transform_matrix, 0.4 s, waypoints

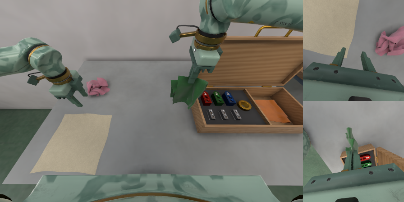R 437 -144 241, 1 0 -100, 100 -8 1, 3. L 433 319 122, 0 0 -100, 100 -1 0, 48. Base. Head 0 54. Camera 159 0 492, 58 0 -81, 0 -100 0
right matrix: 0.078 0.997 0.007 0.437 0.997 -0.078 -0.004 -0.144 -0.004 0.007 -1.000 0.241; gripper: 0.003
left matrix: 0.014 1.000 -0.002 0.433 1.000 -0.014 0.000 0.319 0.000 -0.002 -1.000 0.122; gripper: 0.048
base: 0.000 0.000 0.000
head: 0.001 0.949

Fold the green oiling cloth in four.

right matrix: 0.350 0.937 0.001 0.434 0.937 -0.350 -0.005 -0.178 -0.004 0.002 -1.000 0.242; gripper: 0.006
left matrix: 0.014 1.000 -0.001 0.433 1.000 -0.014 0.005 0.319 0.005 -0.001 -1.000 0.122
head: 0.000 0.950
